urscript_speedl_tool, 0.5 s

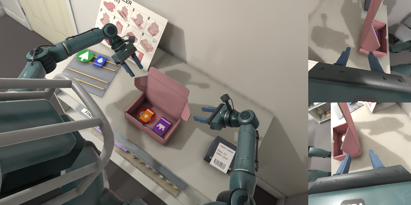R 274 800 447, -60 66 46, 64 4 77, 54. L -10 799 665, 60 66 -45, -58 -2 -81, 54. Base. Camera 968, 8 85 52, 100 -9 0

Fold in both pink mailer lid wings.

speedl(in_tool([-0.005, 0.003, 0.004, 0.01, 0.04, -0.05]), a=5) # right
rq_move(130) # right
speedl(in_tool([-0.004, -0.004, 0.004, 0.00, 0.04, 0.07]), a=5) # left
rq_move(131) # left
set_base([0.000, 0.000, 0.000])
